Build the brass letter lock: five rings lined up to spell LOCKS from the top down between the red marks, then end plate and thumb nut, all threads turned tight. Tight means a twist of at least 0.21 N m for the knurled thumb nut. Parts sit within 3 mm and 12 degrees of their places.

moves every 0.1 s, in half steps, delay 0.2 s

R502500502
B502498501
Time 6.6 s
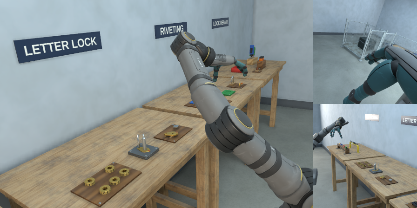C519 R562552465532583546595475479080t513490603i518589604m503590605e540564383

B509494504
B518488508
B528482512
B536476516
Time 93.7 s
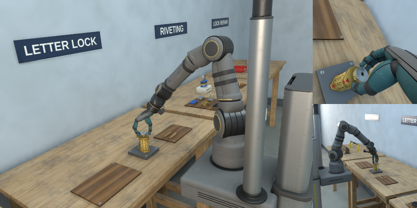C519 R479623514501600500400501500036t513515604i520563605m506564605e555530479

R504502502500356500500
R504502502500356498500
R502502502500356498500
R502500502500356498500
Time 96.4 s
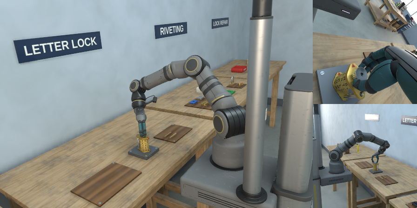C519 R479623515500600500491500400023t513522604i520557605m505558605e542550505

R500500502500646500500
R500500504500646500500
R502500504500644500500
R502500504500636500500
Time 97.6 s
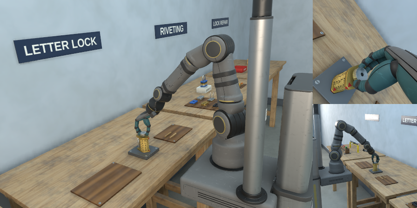C519 R479624515501600500413500550023t512521604i520557605m505557605e554528469

R500498502500554500500
R500498504502566500500
R500498504502576500500
R500498506502588500500e462508493
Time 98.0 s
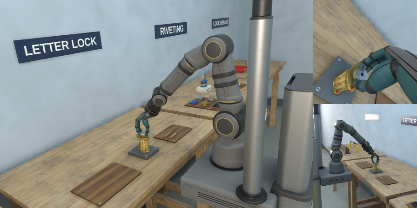C519 R479624514500600499428501570023t512522604i520557605m505558605e552528467

R500498506502608500500t502511498i499494498m500494498
R500498504502626500500
R500500502502638500500
R500500500502644500500
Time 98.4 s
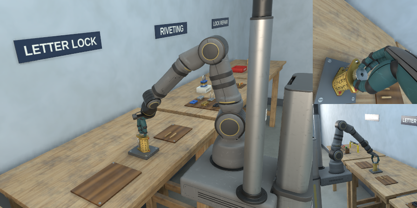C519 R479624515500600499467501594023t512521604i520557605m505557605e547529466

R500500500500644500500
R500500500500646500500t503513497i499496499m500496498
R500500500500644500500
R500500500500646500500
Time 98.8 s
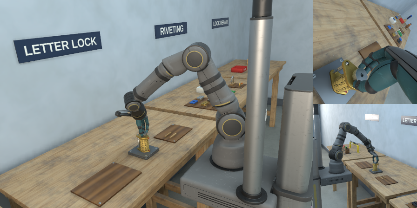C519 R479624515499600500542500591023t512520604i520556605m505557605e533535467

R502500500498644500500
R502500502498628500500
R500500502498586500500
R500498502498546500500
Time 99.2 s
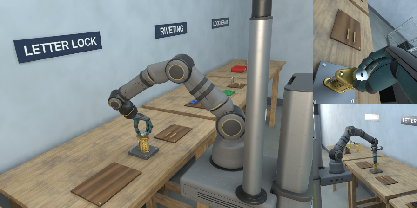C519 R479624515500600501595500532023t512521604i520556605m505557605e519545472

hold
hold
hold
Rt503510498
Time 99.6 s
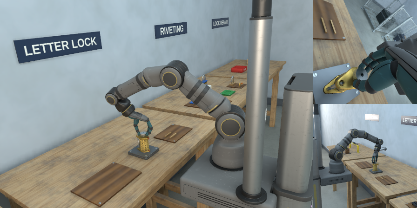C519 R479624515500600501600500495023t512521604i520557605m505558605e516550476

Rt501504499i500498499m500498499
Rt500499500i500501500m500501500
Rt500499500i500501500m500501500
Rt500498500i500502500m500502500
R502500502t500498500i500502500m500502500
Rt500495500i500504500m500504500
Rt501496500i500504500
hold
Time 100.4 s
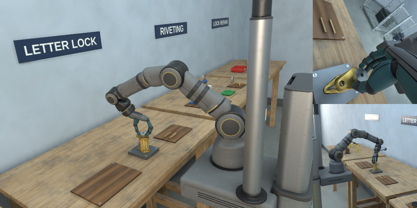C519 R479624515500600500600500494029t512519604i520560605m505560605e516550476

hold
R500498500500496500500
R500498500500464500500
R500500500500420500500m501500500
R502500500500384500500
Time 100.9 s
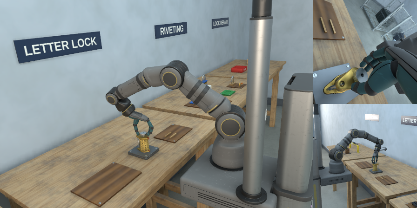C519 R479624515500600500600500495035t512515604i520563605m505563605e516550476

R502498500500364500500
R502498502500358500500
R500498500500356500500
R500498500500354500500
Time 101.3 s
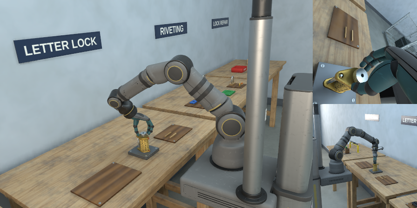C519 R479624515500600500589500545035t513515604i520563605m506563605e521543470

R500498500500354500500
R500500498500354500500
R500500498500356500500
R500500498500372500500
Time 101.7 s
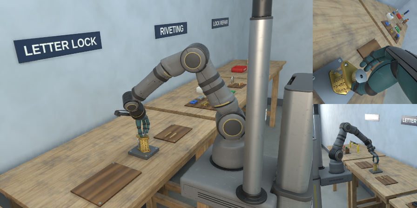C519 R479623515500600500529500596035t513515604i520563605m506563605e535533466

R500500498500390500500
R500500498500406500500
R500500500500418502500
R500498502500432502500
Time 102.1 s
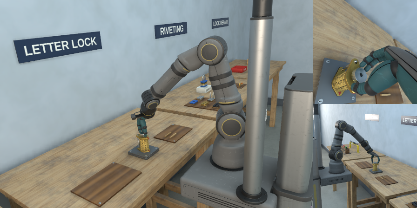C519 R479624515500600500457501590035t513515604i520563605m506563605e548529465

R500498504500446502500
R500498506502454500500
R500500504502456500500
R498500504502456500500e512502527
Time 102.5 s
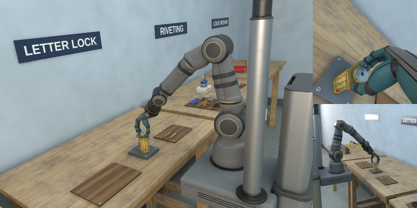C519 R479624514500600499425501566035t513515604i520563605m506563605e552528466

R498498502500456502500
R498498502500444502500
R498496502500424502500
R496496502500404502500
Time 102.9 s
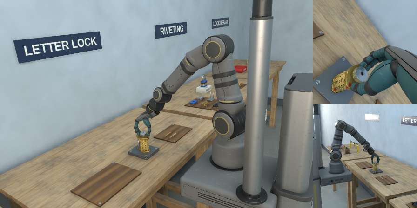C519 R479624515501600500412501547035t513515604i520563605m506563605e553528469

R496496502500384502500
R498496504500368502500
R500498502500360502500
R504500504498356502500
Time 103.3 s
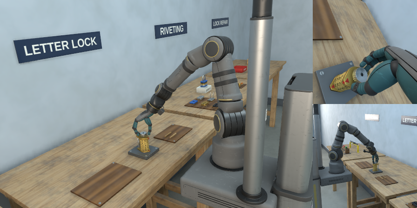C519 R479624514501600500400501502035t513515604i520563605m506563605e555530479

R504502502498356500500
R504502502500356498500
R502502502500356498500
R502502502500356498500
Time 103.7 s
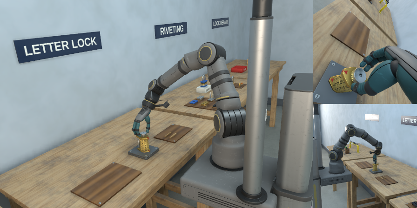C519 R479623515499600500429500430035t513515604i520563605m506563605e552539496

R502500502500356498500
R502500502500362498500
R500498500500398498500
R500498500500440498500
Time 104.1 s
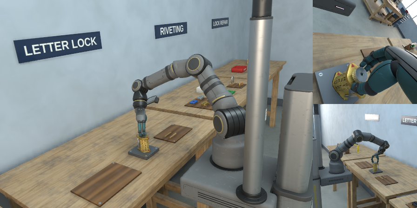C519 R479624515500600500501500400035t513515604i520563605m506563605e541552506

hold
Rt500502500i500498500m500498500
Rt500505500i500496500m500495500
Ri500496500
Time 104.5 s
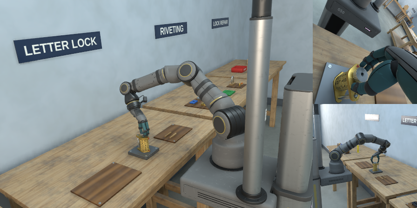C519 R479624515500600500545500411035t513515604i520563605m506563605e533557506

Rt500505500i500496500m500495500
R500500500t500504500i500496500m499500500
Rt500504500i500496500
Rt500501500i499500500m500498499
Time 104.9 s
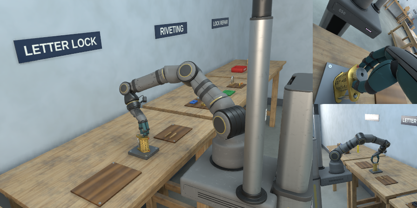C519 R479624515501600500545500411027t513520604i520559605m506560606e533557506

Rt500505499i499498500m500495499
R500500500498506500500t500506498i499497499
R500500500500540502500t501507498i500496499m500495499
R500500500500584502500t501507498
R500498500500620502500t501508498
R500498502500638500500
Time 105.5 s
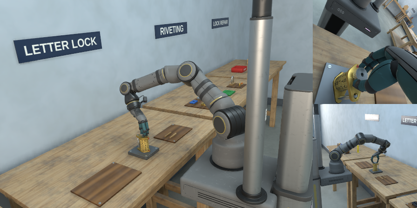C519 R479624515501600500541500409024t513522604i520558605m505559605e534557506

R500498502498644500500
R500498502498646500500i499496499
R500500502498646500500t501508498
R500500502500646500500t501509498m500495498
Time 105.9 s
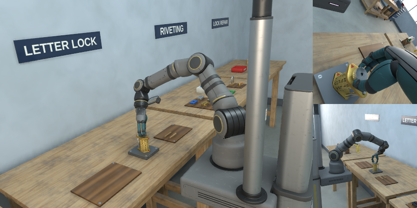C519 R479624515500600500473500404023t513522604i520558605m505558605e545547504

R500500502500644500500t501510498
R500500504500644500500t501511497i499495499
R502500504500638500500t501512497m500494498
R502502504502632500500
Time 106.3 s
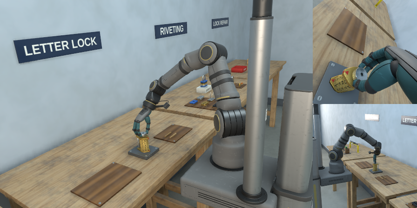C519 R479624514500600500412500453023t513521604i520557605m506558605e554536491

R502500504502612500500
R502500504502586500500
R500498504500564502500
R500500502500550502500
